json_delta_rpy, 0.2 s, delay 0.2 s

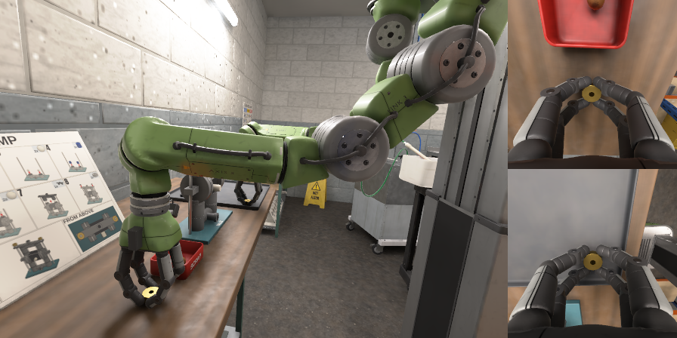R 481 -280 20, 0 0 -100, -100 3 0, 9, tips 18 -11 147, 18 14 147, -18 11 147, -18 -11 146. L 551 281 18, 0 0 -100, -100 3 0, 1, tips 18 8 146, 18 -9 146, -18 -11 146, -18 9 146. Base. Camera 334 649 318, 14 -97 -18, -99 -15 6

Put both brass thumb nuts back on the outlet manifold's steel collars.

{"right": {"position": {"x": 0.2, "y": -0.4, "z": 42.7}, "rotation": {"roll": 0.0, "pitch": 0.0, "yaw": 7.0}, "grip": 0.00, "middle": {"middle_x": 0.0, "middle_y": -1.0, "middle_z": 0.3}}, "left": {"position": {"x": -0.4, "y": 0.2, "z": 48.2}, "rotation": {"roll": 0.0, "pitch": -0.1, "yaw": 2.2}, "grip": 0.00}}
